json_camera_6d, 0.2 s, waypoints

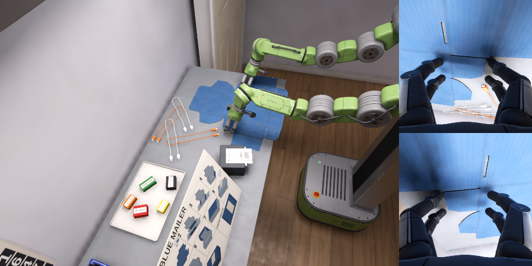R 265 -283 1468, -20 61 77, -34 69 -64, 81, tips 18 -49 147, 18 48 147, -18 48 147, -18 -48 147. L 165 -55 1304, -12 44 89, -32 83 -45, 81, tips 19 49 147, 18 -48 147, -18 -48 147, -18 48 147. Base. Camera 1036, -9 -61 -79
{"right": {"position": [0.265, -0.283, 1.468], "rotation": [0.918, 0.390, -0.070, -0.342, 0.688, -0.640], "gripper": 0.081, "thumb": [0.018, -0.049, 0.147], "index": [0.018, 0.048, 0.147], "middle": [-0.018, 0.048, 0.147], "ring": [-0.018, -0.048, 0.147]}, "left": {"position": [0.165, -0.055, 1.304], "rotation": [0.939, 0.340, -0.043, -0.322, 0.831, -0.454], "gripper": 0.081, "thumb": [0.019, 0.049, 0.147], "index": [0.018, -0.048, 0.147], "middle": [-0.018, -0.048, 0.147], "ring": [-0.018, 0.048, 0.147]}, "base": [0.000, 0.000, 0.000]}

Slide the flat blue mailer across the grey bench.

{"right": {"position": [0.284, -0.276, 1.461], "rotation": [0.918, 0.390, -0.073, -0.342, 0.684, -0.644], "gripper": 0.081, "thumb": [0.019, -0.049, 0.147], "index": [0.018, 0.048, 0.147], "middle": [-0.018, 0.048, 0.147], "ring": [-0.018, -0.048, 0.147]}, "left": {"position": [0.186, -0.051, 1.301], "rotation": [0.941, 0.337, -0.043, -0.320, 0.835, -0.447], "gripper": 0.080, "thumb": [0.018, 0.048, 0.147], "index": [0.018, -0.048, 0.147], "middle": [-0.018, -0.048, 0.147], "ring": [-0.018, 0.048, 0.147]}, "base": [0.000, 0.000, 0.000]}
